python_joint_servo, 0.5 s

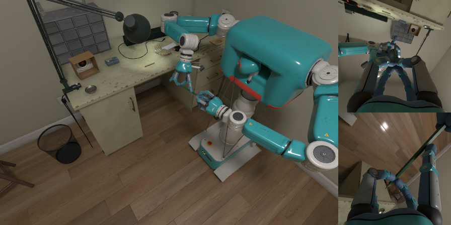R joints 73 63 -55 128 76 -80 78, 434 -168 919, 33 23 -91, 94 0 34, 2, tips 0 -7 112, 81 0 120, 0 8 111, -81 0 120. L joints 61 46 -70 112 -14 6 52, 417 -48 931, 12 -99 -6, 49 11 -87, 4, tips 0 10 119, 7 0 117, 0 -8 117, -8 0 117. Torso joints 354. Camera 881 372 1540, -37 -52 -77, -82 57 1
right.servo_j([1.266, 1.098, -0.963, 2.233, 1.332, -1.405, 1.357])
right.gripper.move(0.002)
right.move_thumb(0.000, -0.007, 0.112)
right.move_index(0.081, 0.000, 0.120)
right.move_middle(0.000, 0.008, 0.111)
right.move_ring(-0.081, 0.000, 0.120)
left.servo_j([1.061, 0.796, -1.225, 1.962, -0.243, 0.098, 0.902])
left.gripper.move(0.004)
left.move_thumb(0.000, 0.010, 0.119)
left.move_index(0.007, 0.000, 0.117)
left.move_middle(0.000, -0.008, 0.117)
left.move_ring(-0.008, 0.000, 0.117)
torso.move(0.354)

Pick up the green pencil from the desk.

right.gripper.move(0.000)
right.move_thumb(0.000, 0.002, 0.104)
right.move_index(0.084, 0.000, 0.117)
right.move_middle(0.000, -0.006, 0.100)
right.move_ring(-0.085, 0.000, 0.117)
left.servo_j([1.074, 0.766, -1.236, 1.945, -0.243, 0.082, 0.900])
left.gripper.move(0.022)
left.move_thumb(0.000, 0.018, 0.124)
left.move_index(0.018, 0.000, 0.123)
left.move_middle(0.000, -0.018, 0.123)
left.move_ring(-0.019, 0.000, 0.124)
